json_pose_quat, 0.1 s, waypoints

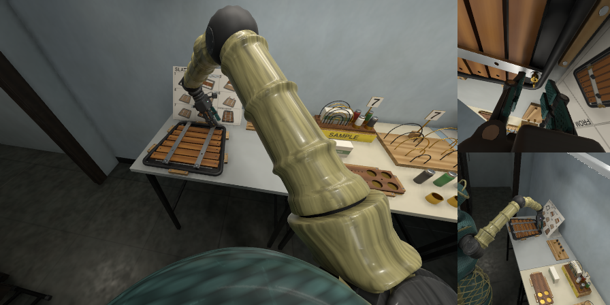R 898 -193 56, -22 -40 -89, 88 -48 0, 42. Base. Head -18 45. Camera 128 -25 593, 67 -22 -71, -31 -95 0
{"arm": {"position": [0.898, -0.193, 0.056], "rotation": [0.118, 0.836, 0.497, -0.202], "gripper": 0.042}, "base": [0.000, 0.000, 0.000], "head": [-0.316, 0.785]}

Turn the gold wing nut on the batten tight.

{"arm": {"position": [0.898, -0.189, 0.053], "rotation": [0.058, 0.854, 0.507, -0.099]}, "base": [0.000, 0.000, 0.001], "head": [-0.298, 0.784]}
